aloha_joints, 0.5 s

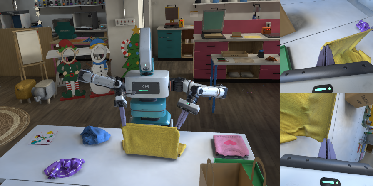R joints 122 36 -106 112 -101 62 168, 551 -80 991, 61 21 -76, 78 0 63, 3. L joints 81 71 -64 113 -92 60 -155, 554 244 989, 62 -42 -67, -38 -90 22, 3. Torso joints 255. Base. Camera 1919 276 1725, -92 -17 -35, -16 99 -4
[1.414, 1.237, -1.112, 1.966, -1.609, 1.043, -2.697, 0.02, 2.121, 0.630, -1.858, 1.949, -1.764, 1.074, 2.924, 0.02, 0.255, 0.000, 0.000, 0.000]

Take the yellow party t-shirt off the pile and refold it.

[1.364, 1.062, -1.197, 1.757, -1.751, 1.012, -2.699, 0.00, 1.954, 0.552, -1.911, 1.734, -1.845, 0.947, 2.834, 0.01, 0.256, 0.000, 0.000, 0.000]
